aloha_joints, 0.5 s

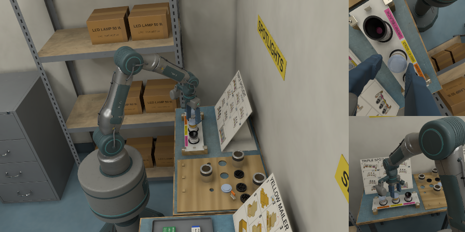R joints -28 21 111 7 50 -18, 443 250 114, -7 7 -100, -66 75 10, 57. Torso joints 101. Base. Camera 389 -1159 1183, -2 80 -60, 99 -5 -10
[-0.497, 0.367, 1.938, 0.120, 0.870, -0.306, 0.64, 0.101, 0.000, 0.000, 0.000]

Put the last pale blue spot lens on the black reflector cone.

[-0.297, 0.322, 1.958, 0.095, 0.930, -0.718, 0.67, 0.101, 0.000, 0.000, 0.000]
